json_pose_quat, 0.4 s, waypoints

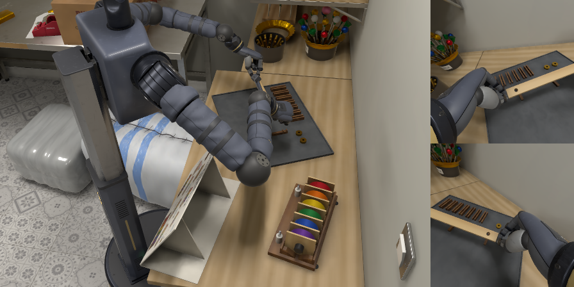R 510 -170 142, 12 40 -91, 96 -29 0, 0, tips 14 40 124, 17 51 126, 7 44 68, -10 41 61, -22 40 55. L 585 89 141, -11 -40 -91, -96 28 0, 0, tips 14 -40 124, 17 -51 126, 7 -43 69, -10 -41 61, -22 -40 55. Base. Camera -237 -1119 1170, 33 64 -69, 87 -49 -4
{"right": {"position": [0.510, -0.170, 0.142], "rotation": [0.130, -0.784, -0.583, -0.171], "gripper": 0.000, "thumb": [0.014, 0.040, 0.124], "index": [0.017, 0.051, 0.126], "middle": [0.007, 0.044, 0.068], "ring": [-0.010, 0.041, 0.061], "little": [-0.022, 0.040, 0.055]}, "left": {"position": [0.585, 0.089, 0.141], "rotation": [0.170, 0.588, -0.781, 0.128], "gripper": 0.000, "thumb": [0.014, -0.040, 0.124], "index": [0.017, -0.051, 0.126], "middle": [0.007, -0.043, 0.069], "ring": [-0.010, -0.041, 0.061], "little": [-0.022, -0.040, 0.055]}, "base": [0.000, 0.000, 0.000]}

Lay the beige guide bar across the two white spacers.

{"right": {"position": [0.470, -0.168, 0.214], "rotation": [0.133, -0.782, -0.584, -0.172], "thumb": [0.015, 0.043, 0.123], "index": [0.018, 0.048, 0.124], "little": [-0.021, 0.040, 0.056]}, "left": {"position": [0.543, 0.087, 0.213], "rotation": [0.173, 0.585, -0.782, 0.129], "thumb": [0.015, -0.043, 0.123], "index": [0.018, -0.048, 0.124], "little": [-0.021, -0.040, 0.054]}}
